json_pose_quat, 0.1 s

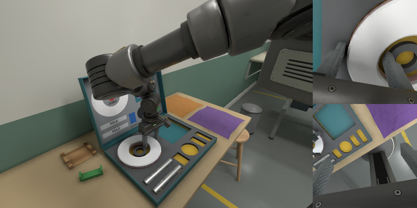R 455 36 460, 0 0 -100, 0 -100 0, 110. L 429 341 40, 0 0 -100, -36 93 0, 62. Base. Camera -101 573 546, 80 -39 -47, -43 -90 2
{"right": {"position": [0.455, 0.036, 0.460], "rotation": [0.000, 1.000, 0.000, 0.000], "gripper": 0.110}, "left": {"position": [0.429, 0.341, 0.040], "rotation": [0.001, -0.183, 0.983, 0.001], "gripper": 0.062}, "base": [0.000, 0.000, 0.000]}

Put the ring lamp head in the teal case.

{"left": {"position": [0.429, 0.340, 0.041], "rotation": [0.000, -0.183, 0.983, 0.002]}}
